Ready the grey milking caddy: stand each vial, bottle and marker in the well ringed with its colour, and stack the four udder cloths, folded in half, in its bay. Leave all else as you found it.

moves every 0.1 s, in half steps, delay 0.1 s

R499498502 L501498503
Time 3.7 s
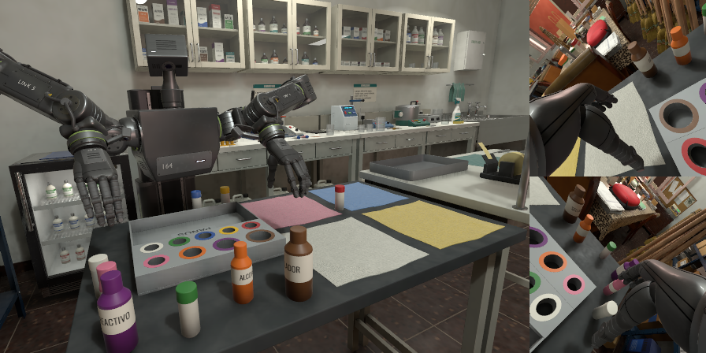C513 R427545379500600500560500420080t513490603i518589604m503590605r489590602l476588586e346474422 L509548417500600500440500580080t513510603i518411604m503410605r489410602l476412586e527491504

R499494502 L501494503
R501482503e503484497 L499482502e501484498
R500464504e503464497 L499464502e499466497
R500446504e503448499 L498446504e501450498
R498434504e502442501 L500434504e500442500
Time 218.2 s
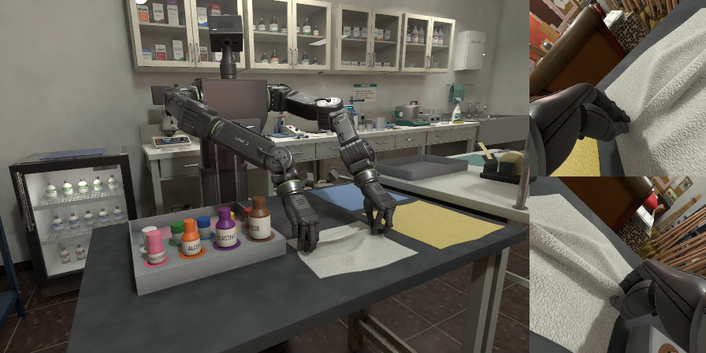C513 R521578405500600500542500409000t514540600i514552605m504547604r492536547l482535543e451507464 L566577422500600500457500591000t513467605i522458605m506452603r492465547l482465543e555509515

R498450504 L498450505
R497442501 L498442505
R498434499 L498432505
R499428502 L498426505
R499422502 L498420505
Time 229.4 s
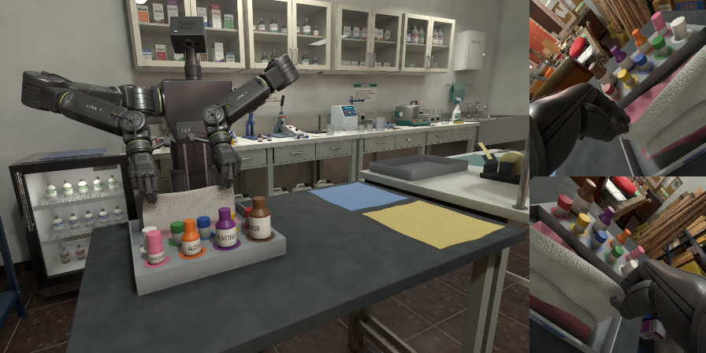C513 R426556430501600500545499411000t514540600i514552605m504547604r492536547l482535543e345485465 L470554450500600499455501589000t513467605i522458605m506452603r492464547l482465543e514474511

R514522478 L515524476e511544496
R514522478 L515524476e509544495
R512522477 L514524478
R512522479 L514526478
R512524479 L512526479e502536496
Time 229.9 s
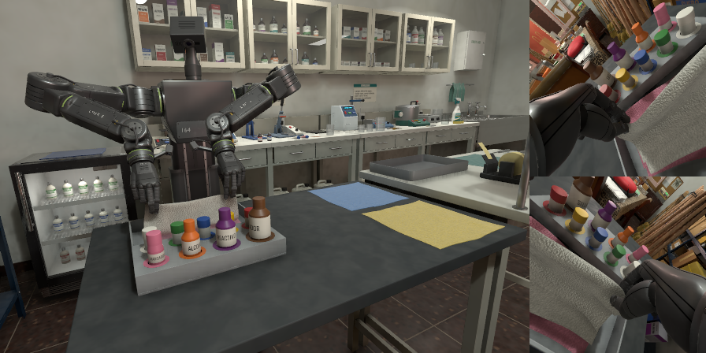C513 R429561425501600500545499411000t514540600i514552605m504547604r492536547l482535543e349486463 L473559444500600499455501589000t513467605i522458605m506452603r492464547l482465543e515482510

R512524479 L512526479e505546498
R513524480 L513526480
R513524480 L514526478
R513524480 L514528478
R512524479 L512528479
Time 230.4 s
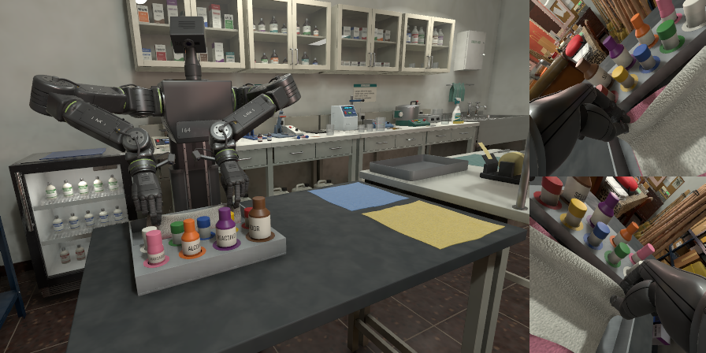C513 R431566420501600500545499411000t514540600i514552605m504547604r492536547l482535543e354488460 L475565439500600499455501589000t513467605i522458605m506452603r492464547l482465543e515489509

R511524481 L511526481
R510522483 L512524483
R508518486 L511520485
R507516488 L507516488
R506512492 L506514492
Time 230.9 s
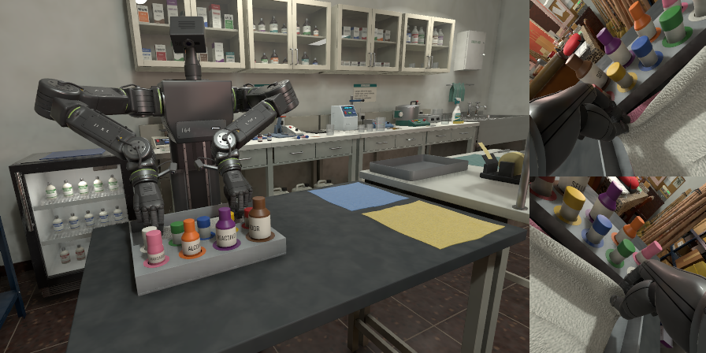C513 R433571416501600500545499411000t514540600i514552605m504547604r492536547l482535543e359491459 L477571435500600499455501589000t513467605i522458605m506452603r492464547l482465543e513494508

R505508493 L504510495
R503504497 L503506497
R503502499499500502500 L503502499
hold
hold
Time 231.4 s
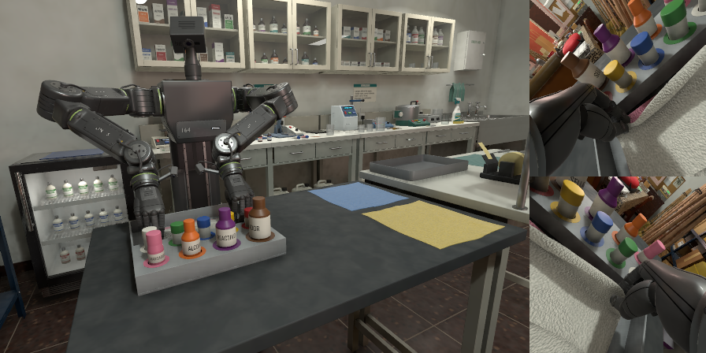C513 R434573414500600499545499411000t514540600i514552605m504547604r492536547l482535543e360493458 L478573433500600499455501589000t513467605i522458605m506452603r492464547l482465543e513496508

hold
Lt505463478
Rt502515492i503485494m501491495r499500501l500500501 Lt503473486i494512494m498506497r500501501l500500501
Rt500497501i505496498m501502499r500497503l501499505 Lt500493496i498498499m499498501r500501503l500501503
Rt498484504i504503500m501509501r500498507l500499504 Lt499509499i498487500m499492502r500502507l501502506
Rt497481504i503506500m500509501l500499505 Lt499512500i497486500m500491502r500501505l500501504
Rt497483503 Lt500514501i499486500m500492502
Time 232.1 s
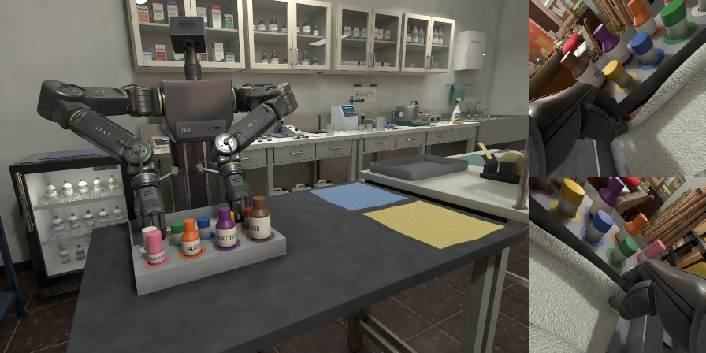C513 R434573414500600499545499411002t515536602i519551605m505550604r492534551l482534546e361493458 L478573433500600499455501589002t513467603i521455605m505449604r492466550l482466546e513496508

Rt499493501r500500502l500499502 Lt500507501i499494500m500492502r500500502l500500501
Ri500501500l500500501 Lt500502500m500492502l500500501
Lt500499500i500501500m500492502l500500501
Rt500501500i500499500 Li500501500m500491502r500500502l500500501
R501498503 Ll501500502
R501494503 L503494499m500490502
R501488503 L503490499
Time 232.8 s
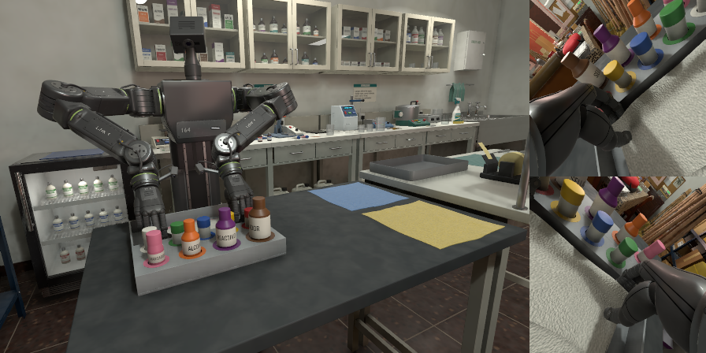C513 R434573414500600499545499411022t512522605i520557605m505557605r492534555l482533550e361493458 L478573434500600499455501589021t513478604i520443605m505446604r492466555l482467549e512496508

R501482503 L503482499m501490502
R501478503 L504478502m501490502
R501472503 L501472503m501495501
R501466503 L501466503m500499500
R500458504e497476503 L500460504m500505499e502472501
